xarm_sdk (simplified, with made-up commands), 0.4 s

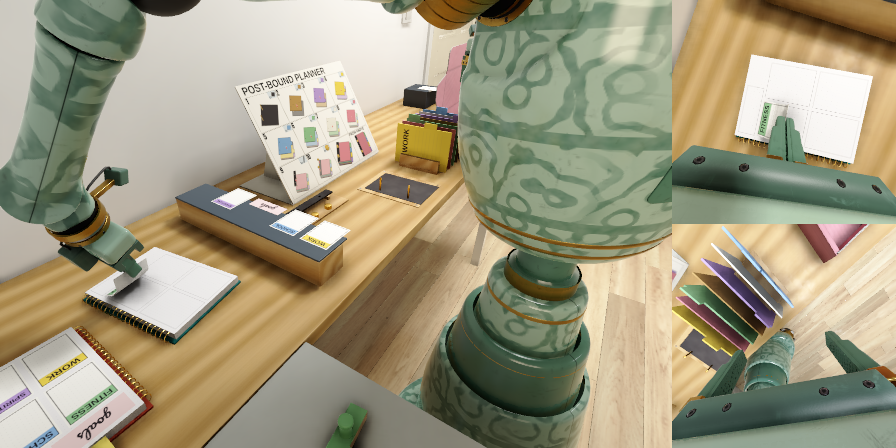R 465 -232 998, 0 0 -100, 0 -100 0, 110. L 240 685 850, 36 -20 -91, -77 -61 -17, 0. Base. Camera -336 580 1232, 77 -35 -53, -42 -91 -1
right.set_servo_cartesian([465.3, -231.9, 997.8, 180.0, 0.1, -0.1])
right.set_gripper_position(850)
left.set_servo_cartesian([240.0, 685.0, 850.4, -169.4, -21.8, -55.4])
left.set_gripper_position(1)
base.move(0.0, 0.0, 0.0)

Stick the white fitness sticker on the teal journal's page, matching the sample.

right.set_servo_cartesian([465.5, -231.9, 997.7, 180.0, 0.0, -0.1])
left.set_servo_cartesian([238.5, 684.2, 848.0, -169.5, -21.8, -55.3])
left.set_gripper_position(2)
base.move(0.0, -0.1, 0.0)
